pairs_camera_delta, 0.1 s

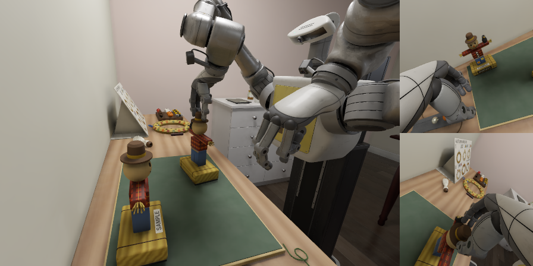R 0 -60 602, -4 94 34, -35 -33 88, 40, tips 14 23 134, 26 79 136, 7 79 135, -11 44 71. L 144 47 364, -9 90 42, 90 -11 43, 32, tips 15 -26 134, 26 -75 136, 7 -75 135, -11 -43 71. Base. Camera 1156, 3 -95 -31

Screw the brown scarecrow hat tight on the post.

R: position x=-2 y=-1 z=+1 rotation rx=+1.1 ry=-25.7 rz=-8.1 grip=-1 thumb thumb_x=+0 thumb_y=+0 thumb_z=+0 ring ring_x=+0 ring_y=+0 ring_z=+0 | L: position x=-1 y=+0 z=+1 rotation rx=-0.1 ry=+0.0 rz=-0.1 grip=-1 thumb thumb_x=+0 thumb_y=+0 thumb_z=+0 index index_x=+0 index_y=+0 index_z=+0 middle middle_x=+0 middle_y=+0 middle_z=+0 ring ring_x=+0 ring_y=+0 ring_z=+0 | base forward=+0 left=+0 turn_left=+0.0
